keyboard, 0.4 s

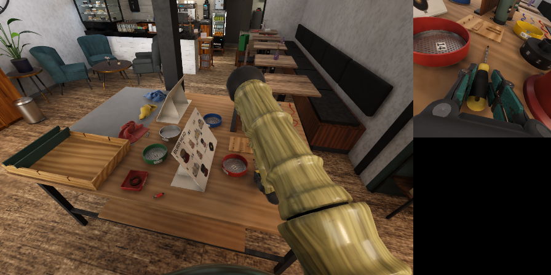R 295 785 594, 1 57 82, 100 0 -1, 32. Base. Head -16 40. Camera 817, 0 64 77, 100 0 0

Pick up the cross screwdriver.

> d3 r65 e4 j6 x32
